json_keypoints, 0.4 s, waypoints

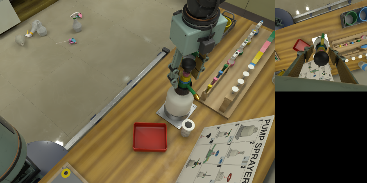R 633 -496 997, 1 -1 -100, 90 -43 1, 73. Base. Camera 179 -669 1597, 42 36 -83, 63 -78 -2
{"arm": {"points": [631.8, -494.7, 1117.2, 590.9, -475.5, 996.8, 674.3, -515.6, 997.6]}, "base": [0.0, 0.0, 0.000]}

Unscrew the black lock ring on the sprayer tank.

{"arm": {"points": [632.4, -495.6, 1133.0, 606.6, -457.6, 1012.8, 659.0, -533.9, 1013.1]}}
